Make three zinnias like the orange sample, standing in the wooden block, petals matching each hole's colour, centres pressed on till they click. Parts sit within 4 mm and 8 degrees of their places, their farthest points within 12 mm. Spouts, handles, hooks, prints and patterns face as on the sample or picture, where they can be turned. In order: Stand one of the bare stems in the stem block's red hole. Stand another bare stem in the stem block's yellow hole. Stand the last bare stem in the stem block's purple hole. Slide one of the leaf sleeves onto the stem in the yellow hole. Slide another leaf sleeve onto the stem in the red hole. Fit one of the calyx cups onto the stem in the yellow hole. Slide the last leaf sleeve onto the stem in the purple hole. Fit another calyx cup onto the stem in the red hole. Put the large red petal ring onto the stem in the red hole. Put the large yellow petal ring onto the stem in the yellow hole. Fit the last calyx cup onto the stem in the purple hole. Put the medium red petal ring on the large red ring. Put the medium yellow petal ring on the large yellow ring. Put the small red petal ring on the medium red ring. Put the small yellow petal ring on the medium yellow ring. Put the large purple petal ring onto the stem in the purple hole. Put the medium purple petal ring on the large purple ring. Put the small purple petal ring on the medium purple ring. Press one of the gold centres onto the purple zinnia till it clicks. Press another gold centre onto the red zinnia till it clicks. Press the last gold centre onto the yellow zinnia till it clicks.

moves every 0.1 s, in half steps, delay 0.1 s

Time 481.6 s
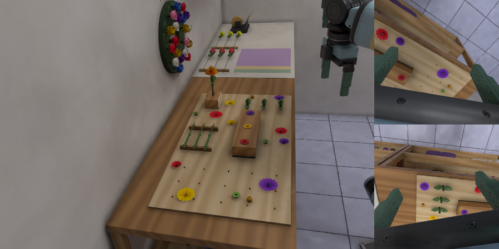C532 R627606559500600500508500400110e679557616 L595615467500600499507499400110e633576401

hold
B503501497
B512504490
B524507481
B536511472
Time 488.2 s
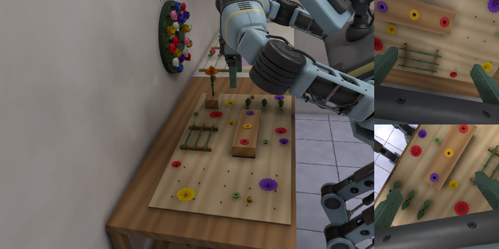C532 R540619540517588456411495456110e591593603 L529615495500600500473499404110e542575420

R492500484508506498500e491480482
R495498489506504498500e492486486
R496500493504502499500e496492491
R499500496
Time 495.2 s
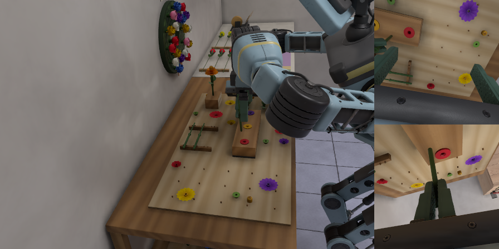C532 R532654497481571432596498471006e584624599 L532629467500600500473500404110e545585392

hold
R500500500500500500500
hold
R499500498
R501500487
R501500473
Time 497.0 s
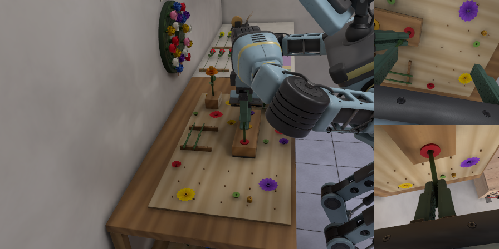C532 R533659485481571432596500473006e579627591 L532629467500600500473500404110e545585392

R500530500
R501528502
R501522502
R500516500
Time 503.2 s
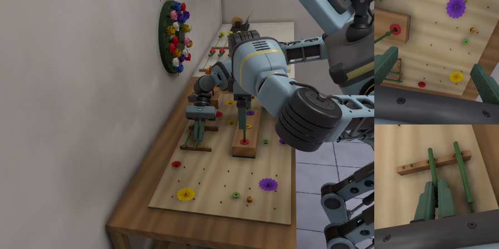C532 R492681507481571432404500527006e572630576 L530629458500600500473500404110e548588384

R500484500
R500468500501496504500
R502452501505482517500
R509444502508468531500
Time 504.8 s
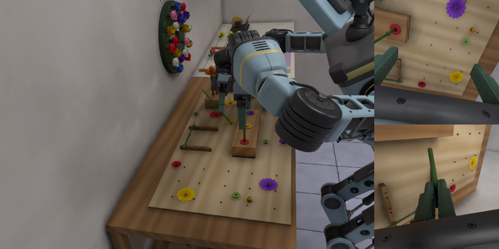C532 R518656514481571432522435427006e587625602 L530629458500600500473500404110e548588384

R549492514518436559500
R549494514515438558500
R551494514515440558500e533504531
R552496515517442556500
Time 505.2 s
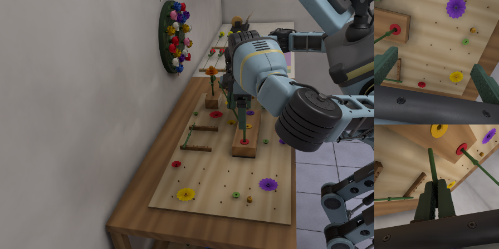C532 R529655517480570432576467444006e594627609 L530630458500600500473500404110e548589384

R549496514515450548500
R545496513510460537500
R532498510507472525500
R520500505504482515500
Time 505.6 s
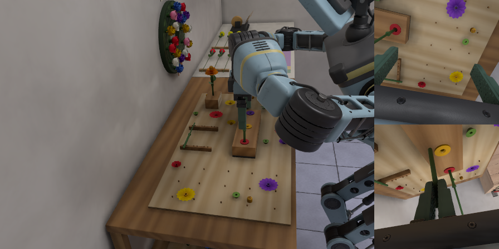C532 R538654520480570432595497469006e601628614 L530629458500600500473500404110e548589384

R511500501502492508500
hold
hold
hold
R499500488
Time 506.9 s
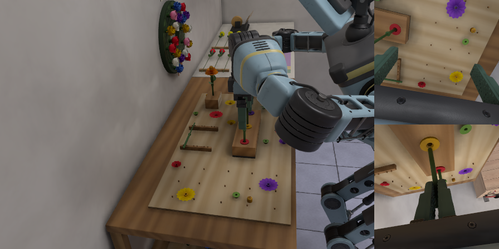C532 R540656510480570432596500473006e595629609 L530630458500600500473500404110e548588384

R500512500
R500514500
R500514500
R500520500502498499500
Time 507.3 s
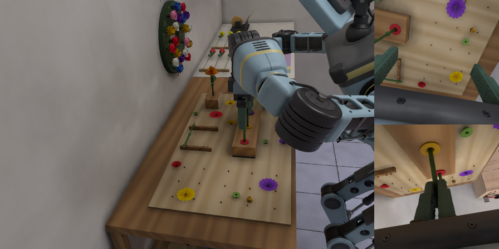C532 R540658509481570431596500473006e595630609 L530630458500600500473500404110e548588384

R500528500
R501532502
R501528502
R501522502
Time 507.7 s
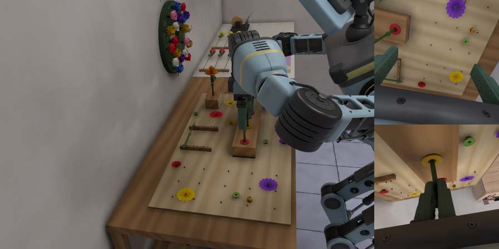C532 R540664509481571432596500474006e596633609 L530630458500600500473500404110e548588384

R501516502
R500510500
R500506500
hold
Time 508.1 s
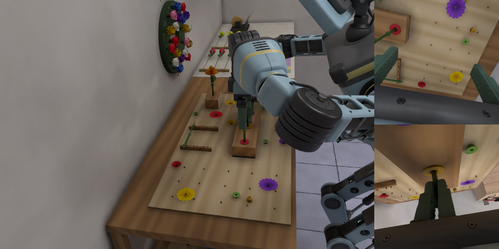C532 R540667509481570432596500474006e596635609 L530629458500600500473500404110e548588384

hold
hold
R501500502500500500534
hold
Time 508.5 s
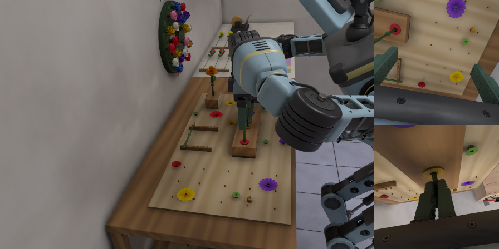C532 R540668509481571432596500474013e596635609 L530629458500600500473500404110e548588384

hold
hold
hold
hold
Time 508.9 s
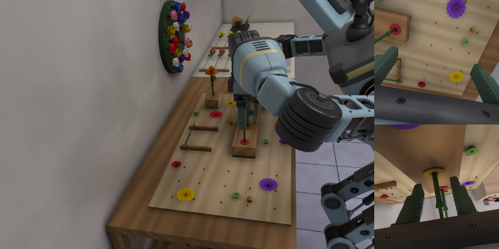C532 R540667510481571432596500474040e596635609 L530629458500600500473500404110e548588384

R501494504
R504484514
R507466525499506496500
R509448535497512488500e519464524
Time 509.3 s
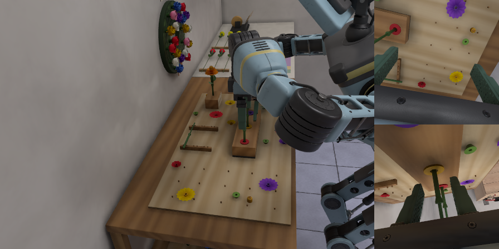C532 R541664512481571432596499472040e598633611 L530630458500600500473500404110e548588384

R509430533494522479500
R506416521491534467500
R503412510487542460500
R501412502486546456500
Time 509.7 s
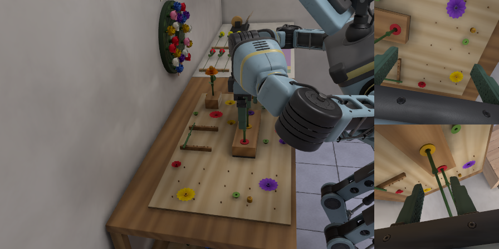C532 R542646518481571432584476451040e600623614 L530629458500600500473500404110e548588384

R496416501486548454500
R489420499486548454500e488446493
R476438496488548455500
R457462495488546455500
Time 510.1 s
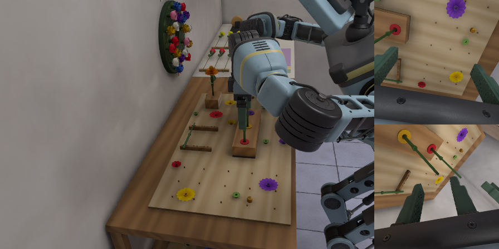C532 R539630517480571432548447430040e597612612 L530630458500600500473500404110e548589384

R442488492486546456500
R436514492486550454500
R434532494485552452500
R436540494485552452500
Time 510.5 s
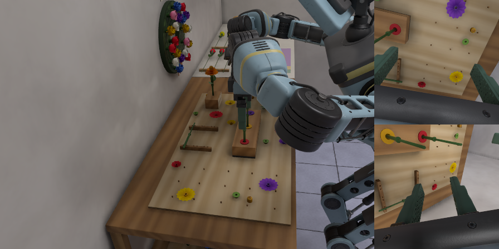C532 R526631516481571432498430428040e590611606 L530629458500600500473500404110e548588384

R440544493485552452500e472504470
R443546494485554452500e476504473
R443546494485554452500e476508471
R443550494485552452500e472512466
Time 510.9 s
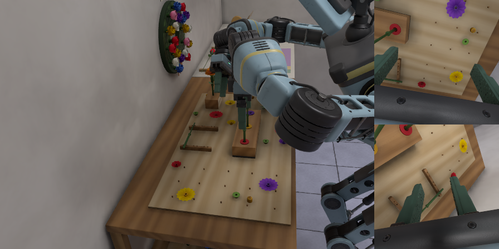C532 R513641514480571432446434447040e584613599 L530629458500600500473500404110e548588384

R443552494486552454500
R443552494486550454500
R443554494486550454500
R440554493486550454500
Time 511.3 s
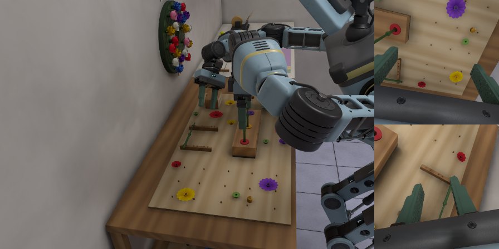C532 R502651513480571432415453477040e579616592 L530629458500600500473500404110e548588384

R440558493486548456500
R440562493487546460500
R447560495489540466500
R455554495490532471500
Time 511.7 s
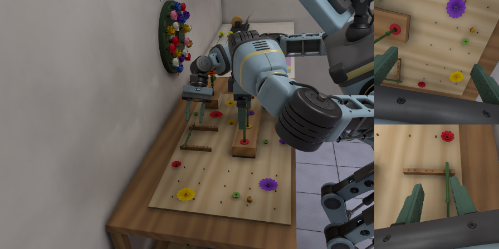C532 R487666512479570432402487517040e571623576 L530630458500600500473500404110e548588384

R468544498495522481500
R485534498497512490500
R496522499
R498510501
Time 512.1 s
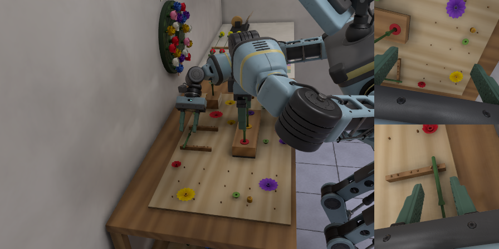C532 R483674511479570432404497527040e569627567 L530629458500600500473500404110e548588384

hold
R500500500
hold
R499506498500500500482
R498516494501498502500
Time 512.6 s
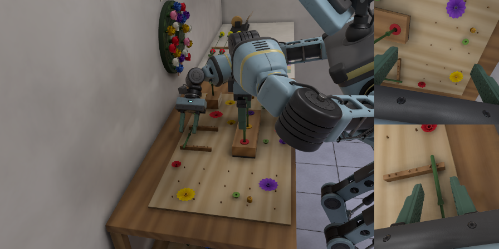C532 R483674511479570432404497527040e569628567 L530629458500600500473500404110e548588384

R497526490501498504500
R498530492
R499524498
R500516500
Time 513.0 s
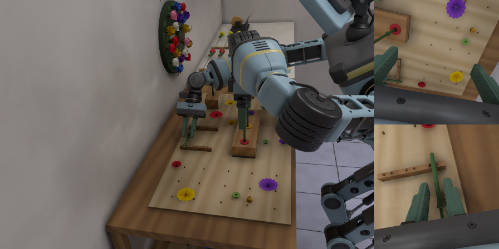C532 R483680509478570432404495526022e569631565 L530630458500600500473500404110e548588384

R500508500
hold
hold
R498500501500500500484
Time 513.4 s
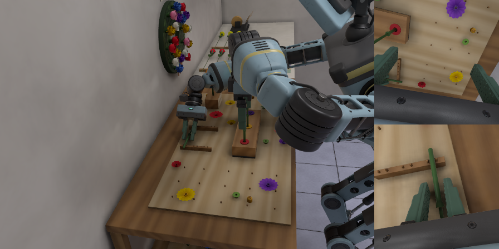C532 R483681509478570432404495527022e569631564 L530629458500600500473500404110e548588384

hold
hold
hold
hold
R500500500500500500497
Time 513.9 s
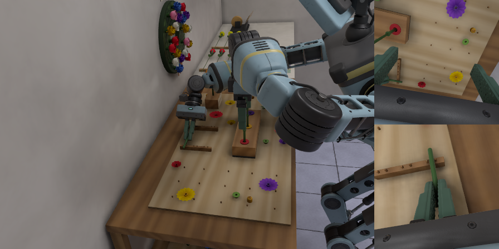C532 R482681510478570432404495527007e569631564 L530629458500600500473500404110e548588384

hold
hold
R500484500e498484507
R502468501502498501500
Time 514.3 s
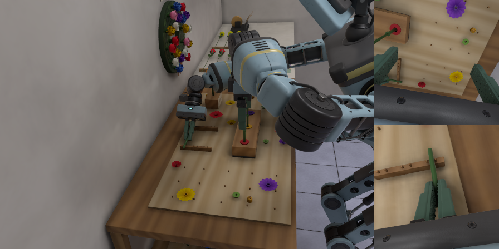C532 R482680509478570432404495527006e569630564 L530630458500600500473500404110e548588384

R515460509504490509500
R529458515507478519500
R541460524511464532500
R553464530514452544500
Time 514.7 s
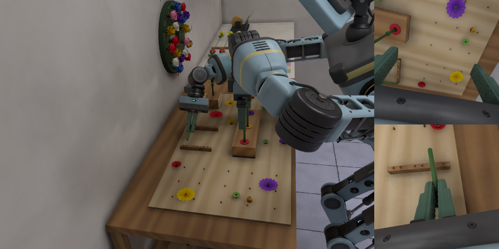C532 R488671513478571433403480510006e572625577 L530629458500600500473500404110e548588384

R558470532515446550500
R558472530516442552500e537490571
R555474529517442551500
R553476528517442551500
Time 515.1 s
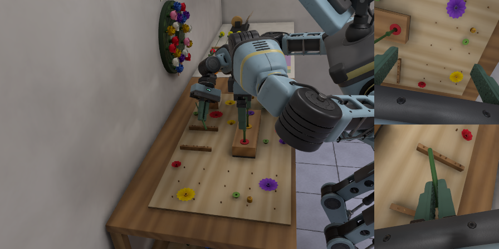C532 R501665520478571433423445467006e580623593 L530630458500600500473500404110e548588384

R553476528516440552500
R553478528516440554500
R551480528516440554500
R548480527516440554500e537496540
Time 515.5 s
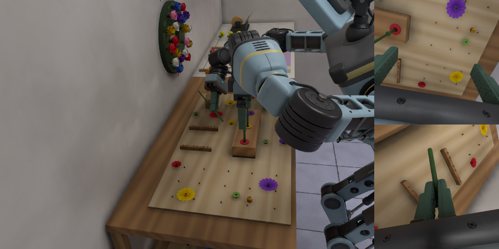C532 R511660525479571432465430438006e587624602 L530630458500600500473500404110e548588384

R550478526516442554500e539494539
R551478528516442554500
R553480528518440553500
R553482528518440553500
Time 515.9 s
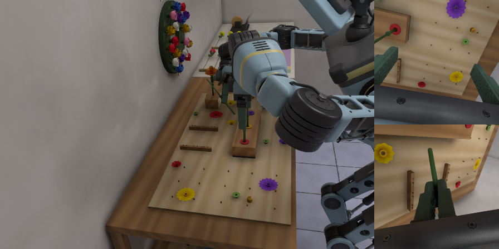C532 R523655532480571432533440427006e598625612 L530629458500600500473500404110e548588384

R553482530516442554500
R556482531514442552500
R560486534515444550500e554498533
R560490534515446548500
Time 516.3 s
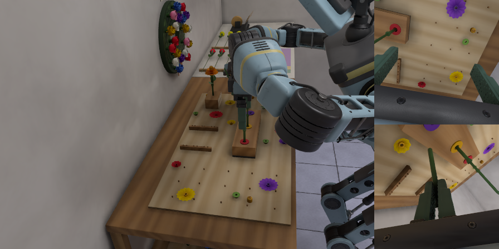C532 R536651539480571432579471446006e609626620 L530630458500600500473500404110e548589384

R555498529511454543500
R545508523509464533500
R529514515507474521500
R514516507505484513500
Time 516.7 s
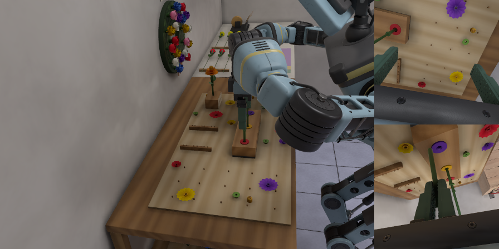C532 R546652544481571432595497470006e619627624 L530629458500600500473500404110e548589384

R505512503
hold
hold
hold
R499500488
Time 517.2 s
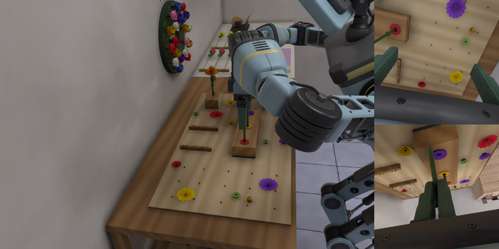C532 R546654545481571433596500473006e620627624 L530629458500600500473500404110e548589384

R500500475
R499502463
R499504457
R499504463
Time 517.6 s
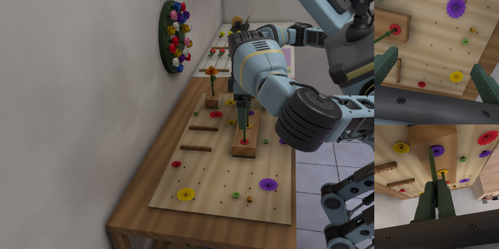C532 R546654539481571433596500473006e615628622 L530629458500600500473500404110e548589384

R500506475e488498495
R501508487
R500510494
R499512498
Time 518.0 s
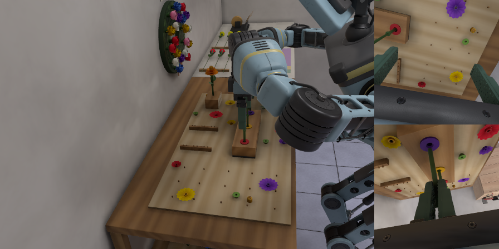C532 R546655534481571433596500473006e614628621 L530629458500600500473500404110e548588384

R500512500
R501512502
R501514502
R500522500
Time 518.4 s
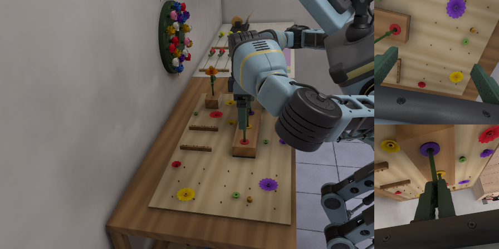C532 R546658534481571432596500473006e614630621 L530630458500600500473500404110e548588384

R500530500
R500530500
R500526500
R500522500
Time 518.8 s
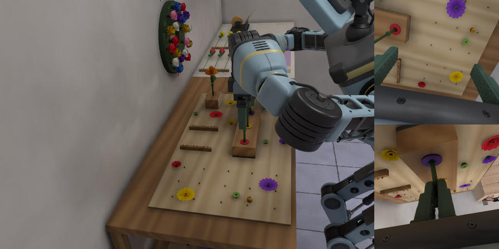C532 R546664534481571432596500473006e615633621 L530629458500600500473500404110e548588384

R500516500
R501510502
R501506502
hold
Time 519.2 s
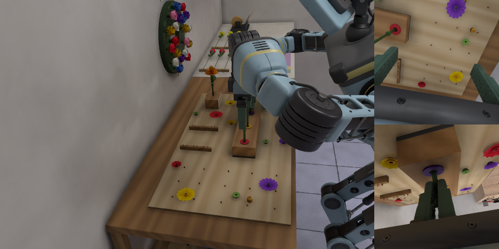C532 R546667534481571432596500473006e615634621 L530629458500600500473500404110e548588384

hold
hold
hold
R500500500500500500525
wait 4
